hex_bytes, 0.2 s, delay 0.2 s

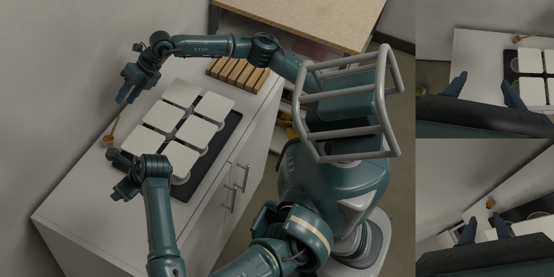R -216 1039 919, -54 79 -29, 60 60 52, 36. L -174 1011 604, -39 86 31, 62 0 78, 76. Base. Camera 2002, 2 80 60, 100 -3 0

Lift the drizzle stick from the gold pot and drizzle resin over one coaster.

7ED83A84A7FF7F67DDABA800800800800800800500800800800
